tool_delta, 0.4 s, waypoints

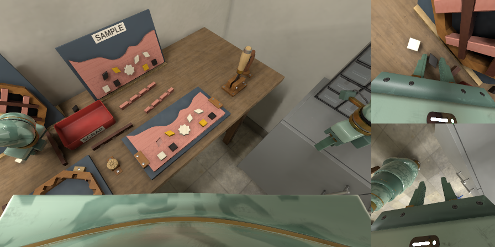R 431 473 197, 0 100 -1, 95 1 30, 38. L -548 566 224, -49 87 11, 21 -1 98, 30. Base. Head 0 60. Camera 586, 0 87 50, 100 0 0

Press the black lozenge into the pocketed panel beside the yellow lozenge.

R500500500500500500501 L500500501500499499470
